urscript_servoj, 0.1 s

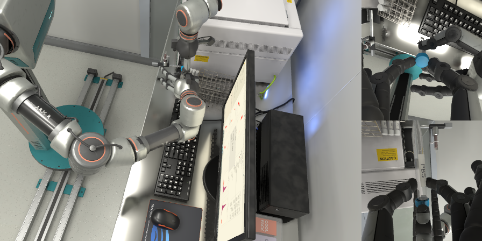R joints 68 37 -85 70 -31 60 -3, 623 -70 985, -11 92 -37, -99 -12 0, 8, tips 0 -14 144, 23 78 144, 0 11 146, -23 78 145. L joints 93 -2 -86 49 -91 94 -30, 622 -63 1026, 1 0 -100, 15 -99 0, 18, tips 0 19 145, 23 -88 140, 0 -16 147, -23 -88 140. Torso joints 692. Base. Camera 542 -752 1811, 8 50 -86, 99 2 11
servoj([1.1899, 0.6487, -1.4789, 1.2238, -0.5485, 1.0493, -0.0606]) # right
rq_move(239) # right
set_thumb([0.000, -0.014, 0.144]) # right
set_index([0.023, 0.078, 0.144]) # right
set_middle([0.000, 0.011, 0.146]) # right
set_ring([-0.023, 0.078, 0.145]) # right
servoj([1.6244, -0.0376, -1.5022, 0.8632, -1.5862, 1.6485, -0.5170]) # left
rq_move(219) # left
set_thumb([0.000, 0.019, 0.145]) # left
set_index([0.023, -0.088, 0.140]) # left
set_middle([0.000, -0.016, 0.147]) # left
set_ring([-0.023, -0.088, 0.140]) # left
set_torso([0.692])
set_base([0.000, 0.000, 0.0000])

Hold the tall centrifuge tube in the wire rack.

rq_move(255) # right
set_thumb([0.000, 0.011, 0.131]) # right
set_index([0.023, 0.079, 0.144]) # right
set_middle([0.000, -0.027, 0.121]) # right
set_ring([-0.023, 0.079, 0.145]) # right
servoj([1.6217, -0.0374, -1.5035, 0.8648, -1.5877, 1.6457, -0.5161]) # left
rq_move(250) # left
set_thumb([0.000, 0.014, 0.144]) # left
set_middle([0.000, -0.010, 0.144]) # left
set_base([0.000, 0.000, 0.0001])
